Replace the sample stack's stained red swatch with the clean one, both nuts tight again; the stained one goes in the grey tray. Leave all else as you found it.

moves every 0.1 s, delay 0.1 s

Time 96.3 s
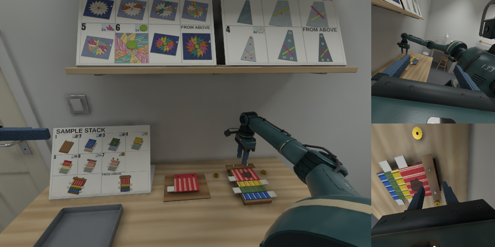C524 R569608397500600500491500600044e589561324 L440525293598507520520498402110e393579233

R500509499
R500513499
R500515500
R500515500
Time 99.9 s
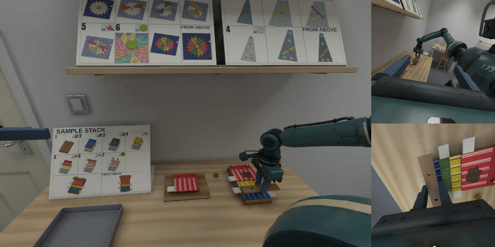C522 R571614348500600500491500600027e609518295 L438529295598506519519498402110e390582236

R503520476
R502529488
R502534495
R501529499
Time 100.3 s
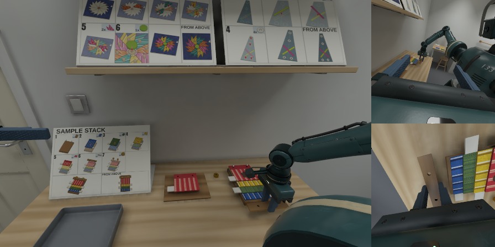C524 R574621338500600500490500600027e611516296 L440525293598507520520498402110e393579233

R500519500
R500511500
R501507500
hold
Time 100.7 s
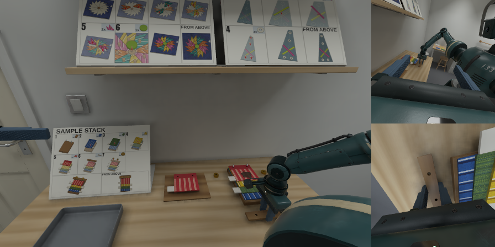C523 R572632339499600500491500600027e609524300 L438529295598507519519498402110e390582236

hold
hold
hold
R500500500500500500513
hold
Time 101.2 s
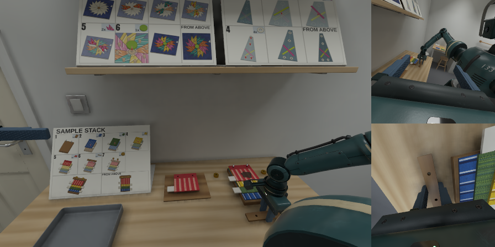C522 R572633339500600500491500600027e609524300 L438529295598507519519498402110e390582236

hold
hold
hold
R499498500
R499495500
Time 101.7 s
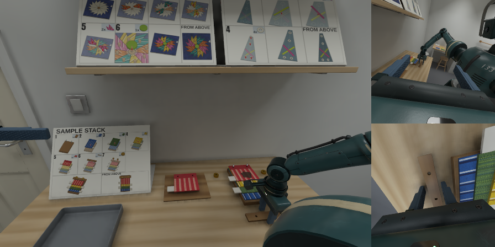C523 R572633339500600500491500600040e609524300 L438529295598507519519498402110e390582236

R500492500
R500489500500500500504
R499482500500500502500
R498476502500500504500
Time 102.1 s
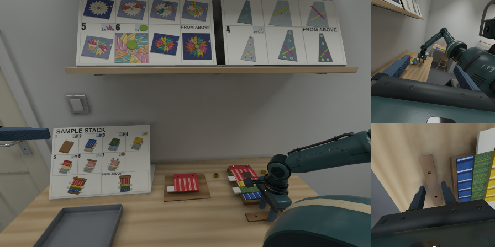C523 R572628339499600500491500600044e609520297 L438529295598507519519498402110e390582236

R494472507499500506500
R490472514499500508500
R485479525499500509500
R481489535499500509500
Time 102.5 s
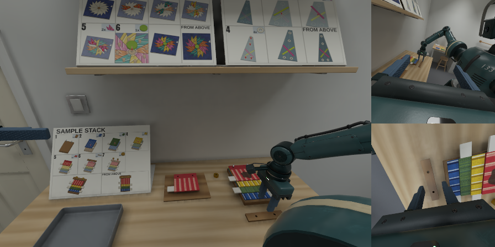C524 R571613343490599499490500600044e612515293 L440525293598507520520498402110e393579233

R477496542499500509500
R476499544499501509500
R476500544499501509500
R478501541499500508500
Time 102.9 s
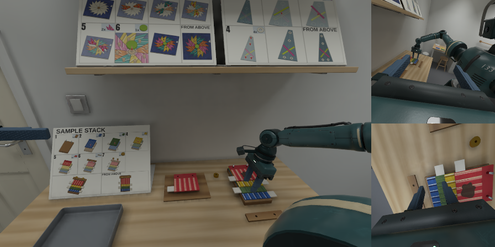C523 R561614360478597498491500600044e609532302 L438529295598507519519498402110e390582235

R481501535500500507500
R485501528500500506500
R491502517500500504500
R495503509
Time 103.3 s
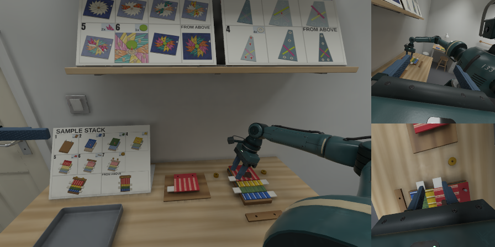C523 R551614377467594496491501600044e604552313 L438529295598507519519498402110e390582235

R498502504
hold
hold
hold
R500505499
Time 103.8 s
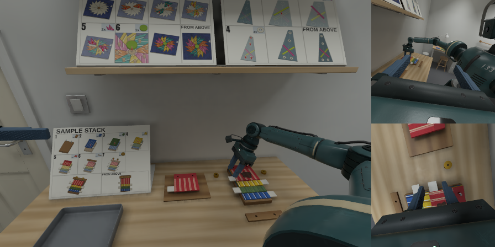C523 R551615378466594497491500600044e603553313 L438529295598507519519498402110e390582236

R500510498
R500514497
R500515498
R500513499
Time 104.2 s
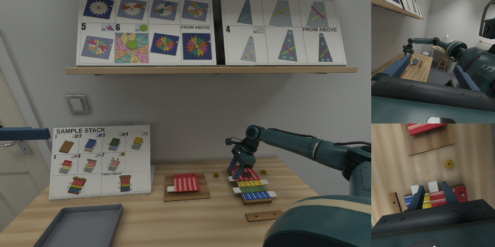C523 R551620377466594497491500600044e603554313 L438529295598507519519498402110e390582236

R500510500
hold
R500502500
R500500500500500500474
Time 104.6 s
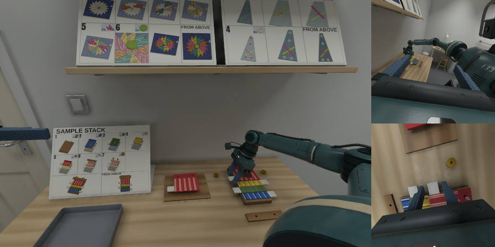C523 R550623377466594497491500600044e603555313 L438529295598507519519498402110e390582236

hold
hold
hold
hold
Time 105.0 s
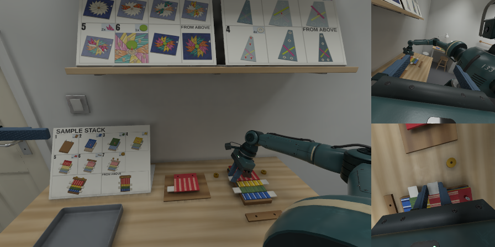C523 R550623377466594496491500600025e603555313 L438529295598507519519498402110e390582236

hold
R500500500501500500492
hold
hold
hold
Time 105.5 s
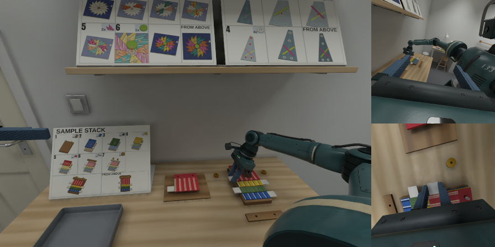C523 R550623377466594497491500600025e603555313 L438529295598507519519498402110e390582236

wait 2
R500496500
R500492500
R500489500
R500488500
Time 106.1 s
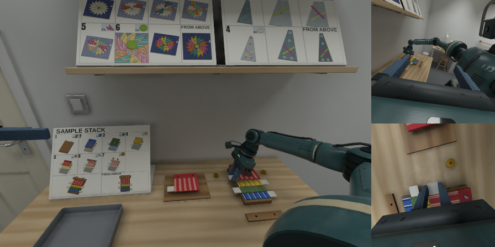C523 R551621377466594497491500600025e603554313 L438529295598507519519498402110e390582235

R500487500
R500487500
R499490500
R499493500
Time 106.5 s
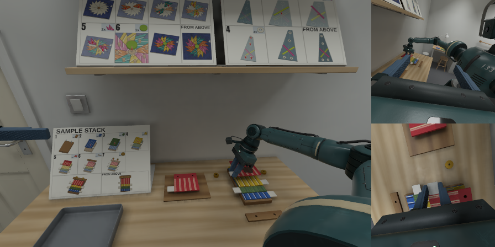C523 R551616377466594497491499600025e604552313 L438529295598507519519498402110e390582236

R500496500
hold
hold
hold
R494500497
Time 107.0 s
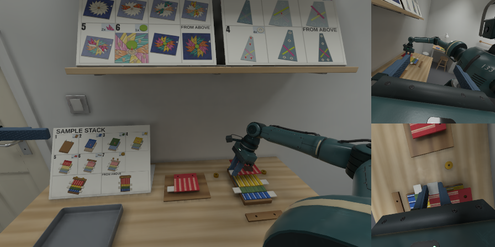C523 R550614377466594497491500600025e604552312 L438529295598507519519498402110e390582236

R487500493
R477499489
R469499485
R461499481499500501500
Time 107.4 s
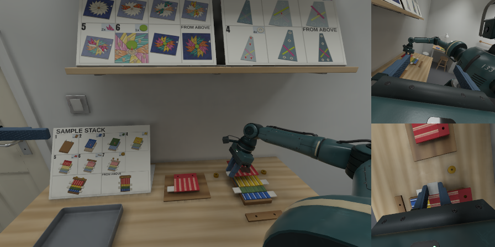C523 R543614374466594497491499600025e603553313 L438529295598507519519498402110e390582236

R455498478
R453498477
R453498477
R453498477
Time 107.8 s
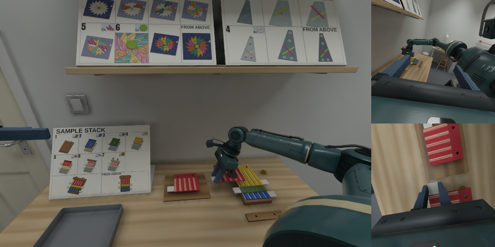C523 R523613364465594497491500600025e599560317 L438529295598507519519498402110e390582236

R453499477500501500500
R453499476
R453498477499500500500
R453499478e467520516
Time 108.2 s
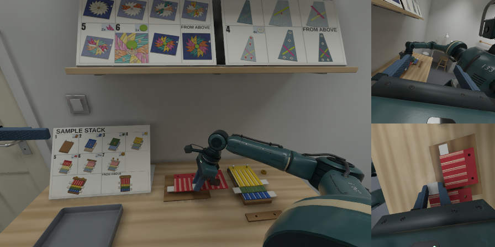C523 R502612353465594497492500600025e588570323 L438529295598507519519498402110e390582236

R452500478
R452500479
R451501480
R451502481
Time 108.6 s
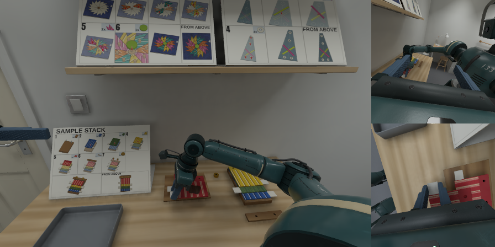C523 R481611344465594497491500600025e570579329 L438529295598507519519498402110e390582236

R451502482500501501500
R450502483
R450503484
R450504485
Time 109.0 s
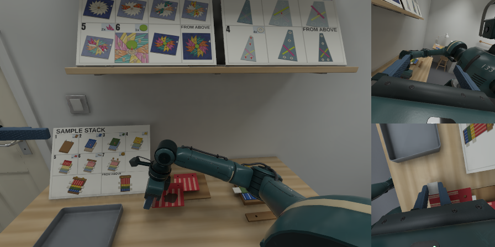C523 R459612336464593497492500600025e549584331 L438529295598507519519498402110e390582236

R450505486
R450505487
R449505487
R449506487
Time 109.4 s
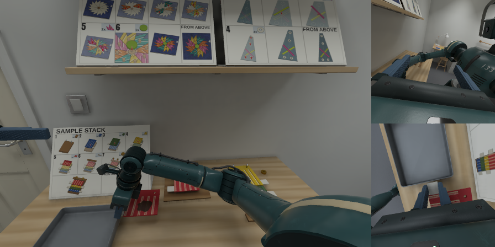C523 R437614330464593497492500600025e527584329 L438529295598507519519498402110e390582236

R449506487499500501500
R449505487
R451505487
R457504488
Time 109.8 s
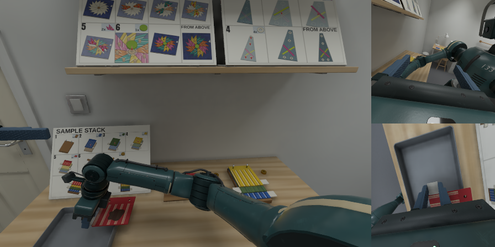C523 R417616324464593496492501600025e511582324 L438529295598507519519498402110e390582236

R465504491
R475503494
R484502497
R493501499
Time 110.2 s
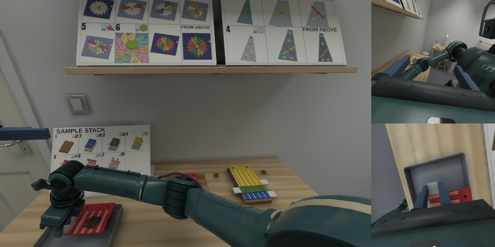C522 R401617320464593497492500600025e496578316 L438529295598507519519498402110e390582236

hold
R500500500500501500500
hold
R500500500
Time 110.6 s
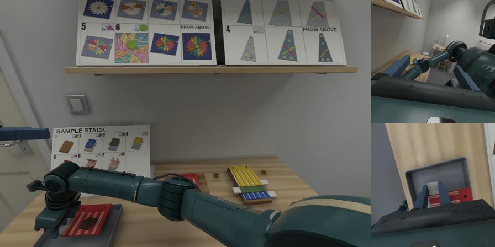C523 R399618320463593497493500600025e494577314 L438529295598507519519498402110e390582236

hold
hold
R501500501
hold
hold
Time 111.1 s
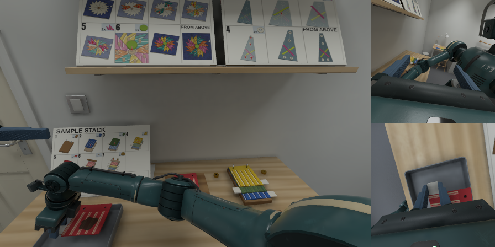C522 R399618320463593497493500600025e494577315 L438529295598507519519498402110e390582236

hold
R499500495
R499500489500499500500
R499500483
R499500481500498499500
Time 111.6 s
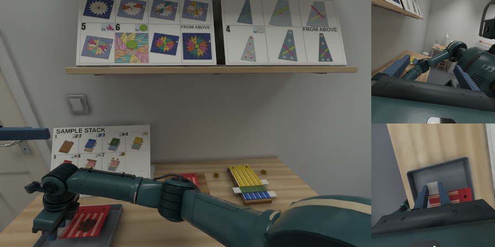C523 R399618317463593497492500600025e494578314 L438529295598507519519498402110e390582235

R499500483
R499500488
R499500494
hold
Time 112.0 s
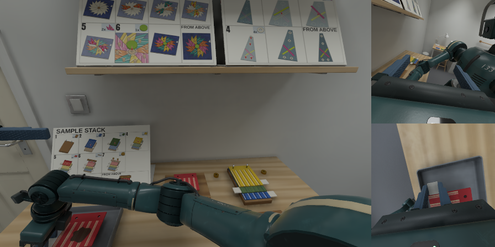C522 R399618310464593496491500600025e494579313 L438529295598507519519498402110e390582236

hold
R499500507
R498500513500501500500
R497500515
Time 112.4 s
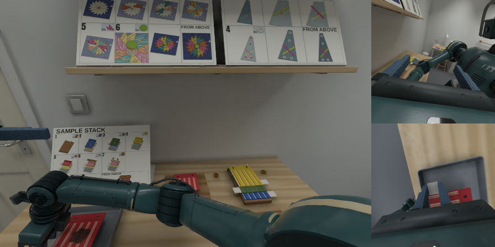C523 R398618311464593496491500600025e493579313 L438529295598507519519498402110e390582236

R497499514500501500500
R498499509
hold
hold
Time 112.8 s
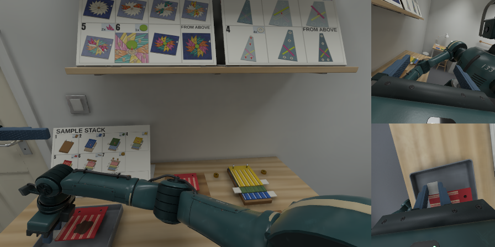C523 R397618317464593496492501600025e492577312 L438529295598507519519498402110e390582236

hold
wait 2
R501501498
R501502496
R501503495
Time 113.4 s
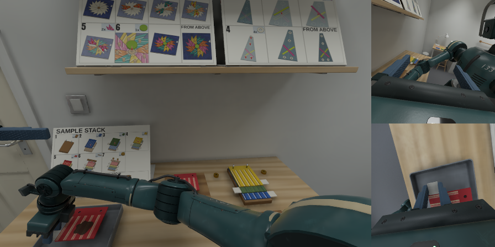C523 R397618316464593497492501600025e492577312 L438529295598507519519498402110e390582236

R501503495e503500502
R501502496
R501501496
R501502495500499500500
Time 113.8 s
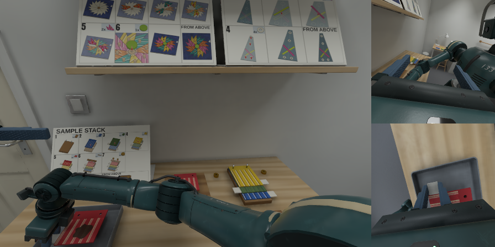C523 R398619314464593497492501600025e493578313 L438529295598507519519498402110e390582236

R501502495
R501502495
R501502495
R501503495
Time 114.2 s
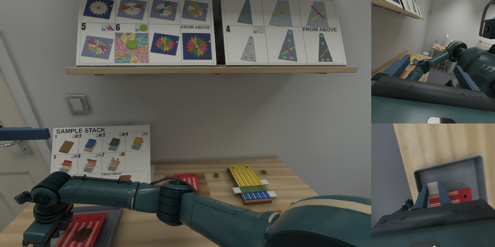C523 R398620312464593496491500600025e494579313 L438529295598507519519498402110e390582236

R501503495
R501502496500499500500
R501502496
R501504497
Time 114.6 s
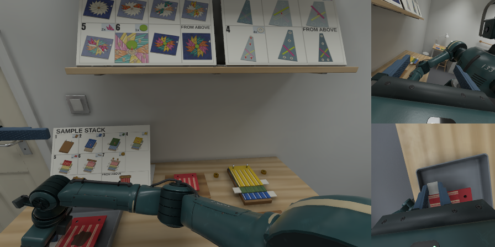C523 R399621310464593496490500600025e494580313 L438529295598507519519498402110e390582236

R500505499
R500505500
R500505500
R500505500
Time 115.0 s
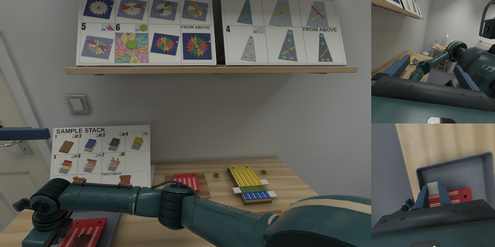C523 R399624309464593496490500600025e494581312 L438529295598507519519498402110e390582236

R500505500
R500505500
R501505500
R501505499
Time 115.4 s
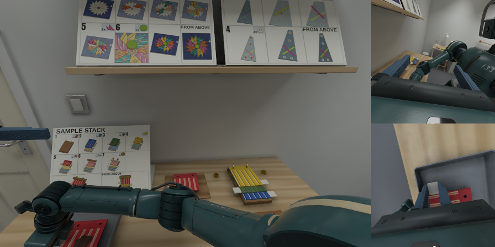C523 R399626309464593496490500600025e494582312 L438529295598507519519498402110e390582236

R500504500
R499504500
R500505500
R500505500
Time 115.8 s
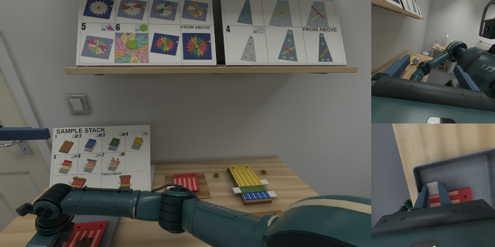C523 R399628309464593496490501600025e495583311 L438529295598507519519498402110e390582236

R500505500
R500504500
R500500500
hold
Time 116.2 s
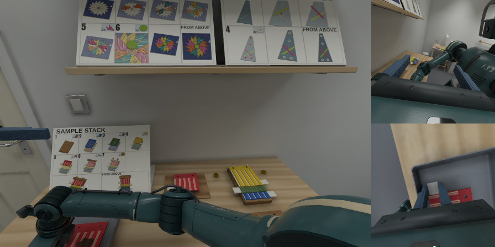C522 R399629309464593497490500600025e494583311 L438529295598507519519498402110e390582236

hold
hold
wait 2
R500500502
R500500505
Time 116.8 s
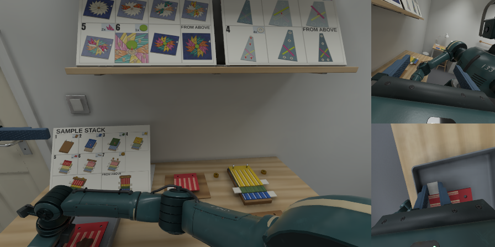C522 R399629310464593496490500600025e495583311 L438529295598507519519498402110e390582236

R500499507
R500499506500500500511
R499500504
hold
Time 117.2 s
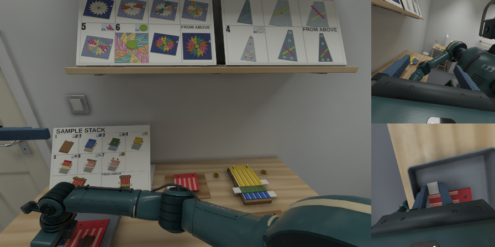C523 R399629312464593496490500600036e494582311 L438529295598507519519498402110e390582236

hold
R500499499
R500497499
R500495500
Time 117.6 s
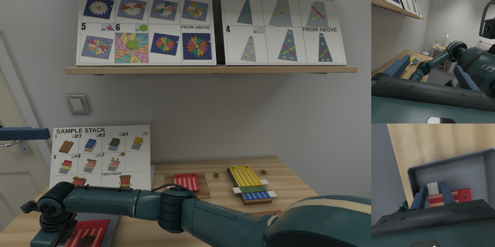C523 R399628312464593496490500600036e494582311 L438529295598507519519498402110e390582236

R500493501
R501490501500500500508
R502482501501500499500
R506475502503500499500
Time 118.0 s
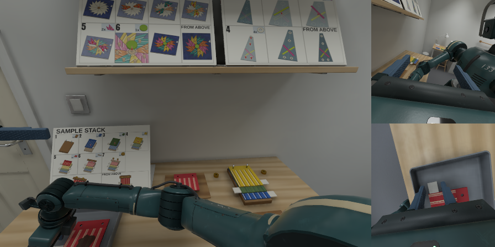C523 R399623312464593497490500600044e494580312 L438529295598507519519498402110e390582236

R516474506504501498500
R528479510504501497500
R540485514504501497500
R548490516504501497500
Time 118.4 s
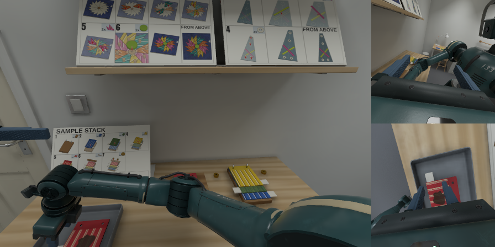C522 R411613316467594503492493599044e503580320 L438529295598506519519498402110e390582236

R552492517504501497500
R553493517505500497500e544501522
R554493518505500497500
R554493517504501497500
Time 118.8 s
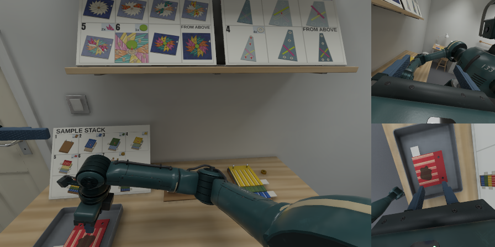C523 R434610324470595511493486599044e522581329 L438529295598507519519498402110e390582236

R554493517504501496500
R553493517505501496500
R553493519504501497500
R552494521503501498500
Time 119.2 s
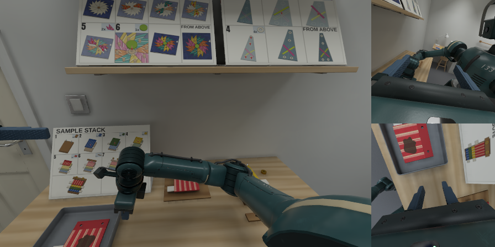C523 R457607331474595518494480598044e542579334 L438529295598506519519498402110e390582236

R548498527
R541503534499500500500
R531508541495499502500
R523512546493499504500
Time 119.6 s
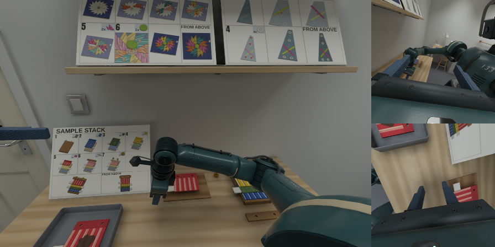C522 R475608346474595516494482598044e562576333 L438529295598507519519498402110e390582236

R515515547491499505500
R510515546491499505500
R506515538492499505500
R504516528494499504500
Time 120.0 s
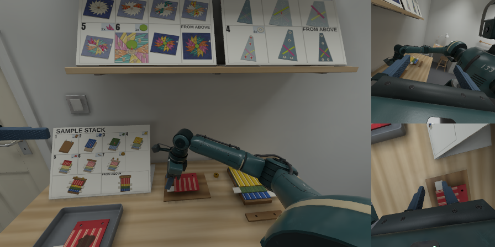C523 R480614365467594502493495600044e565576332 L438529295598507519519498402110e390582236

R503515516495500503500
R501513505497500502500
R500508501499500501500
hold
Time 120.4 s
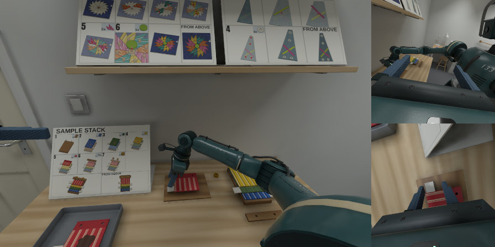C523 R481620370464593497492500600044e564578331 L438529295598507519519498402110e390582236

hold
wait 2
R500504496
R500508493500499500500
R501512493
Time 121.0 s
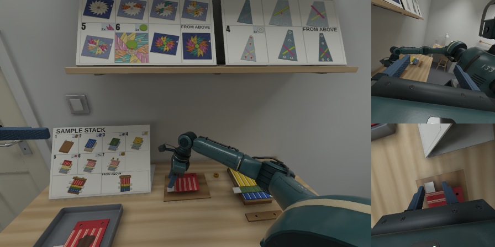C523 R480621369464593497492500600044e565578331 L438529295598507519519498402110e390582236

R501514494
R500513496
R500510499e501500499
R500506500
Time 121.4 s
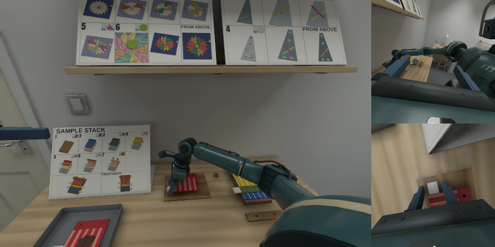C523 R481626367464593497491500600044e566580330 L438529295598507519519498402110e390582236

hold
hold
R500500499500499500474
hold
